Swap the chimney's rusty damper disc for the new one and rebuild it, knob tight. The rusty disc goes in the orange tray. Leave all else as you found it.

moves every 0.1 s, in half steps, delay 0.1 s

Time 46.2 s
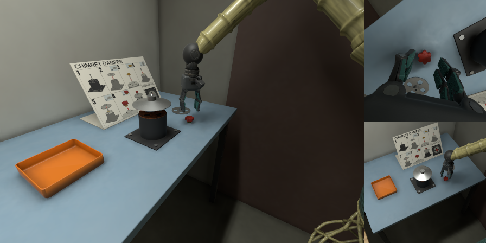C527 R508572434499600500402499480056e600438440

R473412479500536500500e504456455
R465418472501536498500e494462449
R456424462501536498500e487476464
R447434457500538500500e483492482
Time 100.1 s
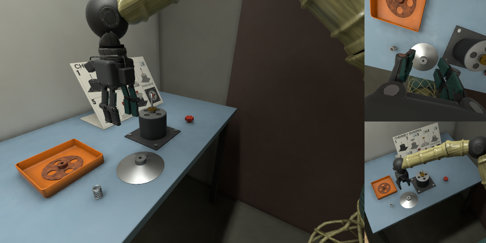C527 R455553356500600500552499585056e555443402

R476562418
R477562417
R476560419
R477554423e457532438
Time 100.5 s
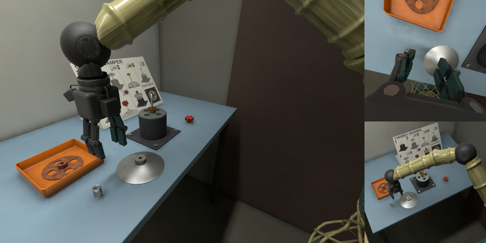C527 R449566338500600500552500585056e543450390

R480544432
R484530446
R491514470
R499504491
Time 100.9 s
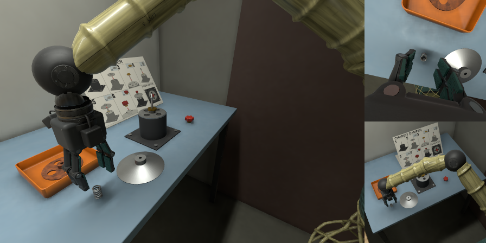C527 R445575325500600500552500585056e535457378

hold
hold
hold
hold
R501510498
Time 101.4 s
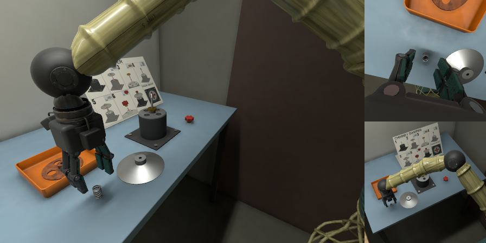C527 R445575324500600500552500585056e534457377

R501522498
R500538500
R500548500
R500546500
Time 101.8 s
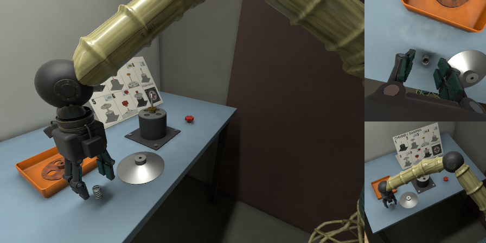C527 R445581324500600500552500585056e533460377

R500536500
R500520500
hold
hold
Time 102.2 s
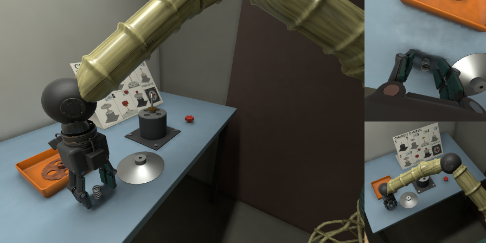C527 R445588324500600500552500585056e530464376

hold
R501500498500500500460
R501500498500500500460
R500498500500500500460
R500498500500500500470
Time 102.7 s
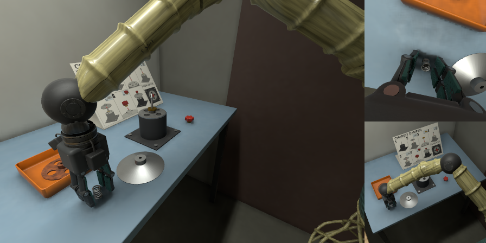C527 R445588324500600500552500585030e530464376

hold
hold
hold
hold
R500486500
